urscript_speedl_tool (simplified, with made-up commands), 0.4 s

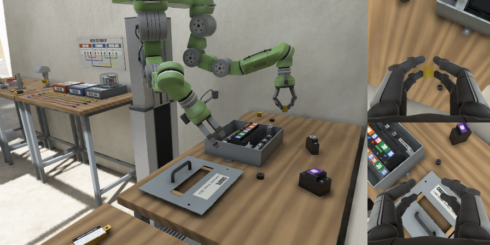R 96 333 822, 55 82 12, 22 0 -98, 51, tips 19 -34 147, 18 34 147, -18 34 147, -18 -34 147. L 474 355 1240, 5 99 -15, -96 9 27, 14, tips 18 16 146, 18 -15 147, -18 -18 148, -18 18 147. Base. Camera 485, -1 32 95, 100 4 0

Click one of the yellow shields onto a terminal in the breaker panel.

right: speedl(in_tool([0.000, 0.000, 0.000, 0.00, 0.00, 0.00]), a=5)
right: rq_move(151)
right: set_thumb([0.000, 0.000, 0.000])
right: set_index([0.000, 0.000, 0.000])
right: set_middle([0.000, 0.000, 0.000])
right: set_ring([0.000, 0.000, 0.000])
left: speedl(in_tool([0.115, 0.042, -0.007, -0.32, -0.08, 1.22]), a=5)
left: rq_move(226)
left: set_thumb([0.000, 0.000, 0.000])
left: set_index([0.000, 0.000, 0.000])
left: set_middle([0.000, 0.005, -0.004])
left: set_ring([0.000, -0.005, -0.003])
set_base([0.000, 0.000, 0.000])
